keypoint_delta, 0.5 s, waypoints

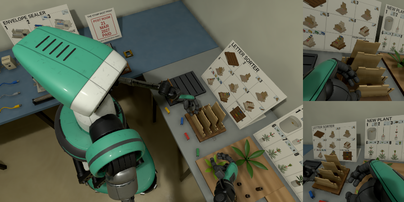R 264 840 185, -28 70 65, 92 1 40, 19, tips 15 30 124, 23 64 125, 6 64 125, -10 40 66, -21 40 60. L 219 971 464, 36 65 -67, -85 -7 -52, 14, tips 15 -32 124, 24 -61 125, 7 -61 125, -10 -41 64, -22 -40 57. Base. Camera 1058, -1 87 49, 100 2 0

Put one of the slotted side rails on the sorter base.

R500499500504501502495501499i500500500m500499500r500500500l500500500 L469466530474546542483542545t500502500i499497500m499497500r500501502l501500502 B500500500
